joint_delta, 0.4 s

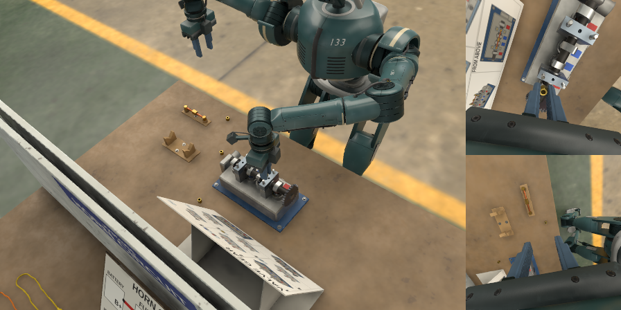R joints 141 70 -105 115 -60 112 -41, 328 -318 314, 0 0 -100, -100 0 0, 40. L joints 111 21 -109 76 -69 84 153, 535 101 177, 1 0 -100, -98 -21 -1, 12. Torso joints 331. Base. Camera 1056 628 1141, -41 -51 -76, -66 73 -14

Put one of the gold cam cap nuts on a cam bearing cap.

R500500500499500500499500 L487483492488499483510488 B500500500
